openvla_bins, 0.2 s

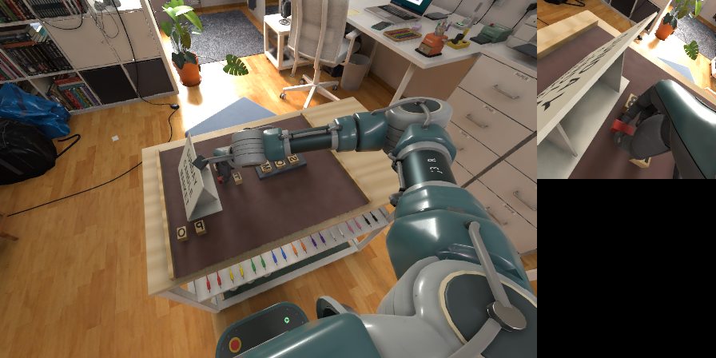R -139 -6 642, -18 66 73, -48 -71 52, 3, tips 15 34 124, 16 60 125, 6 44 74, -10 40 66, -21 39 59. Base. Camera 549, 0 -58 -81

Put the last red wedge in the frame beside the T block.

128 123 121 128 128 128 0 129 133 126 129 124 126 128 128 127 128 128 127 128 128 127 128 128 128
